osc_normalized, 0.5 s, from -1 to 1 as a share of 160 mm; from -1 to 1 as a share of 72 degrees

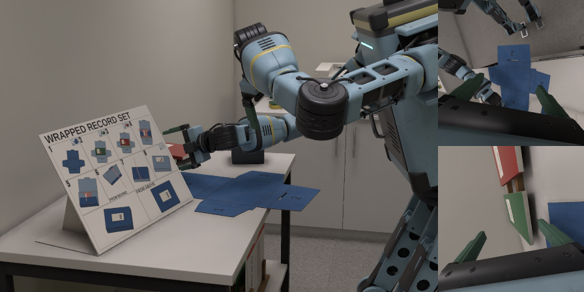R 695 -237 82, 85 -44 -30, -27 12 -95, 110. L 396 105 275, -19 -43 -88, 56 69 -46, 110. Base. Camera 423 1621 564, 6 -97 -24, -100 -6 -1

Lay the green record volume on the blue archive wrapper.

[0.003, -0.001, -0.012, 0.000, 0.000, 0.000, -1.00, 0.000, 0.000, 0.000, 0.000, 0.000, 0.000, -1.00, 0.000, 0.000, 0.000]
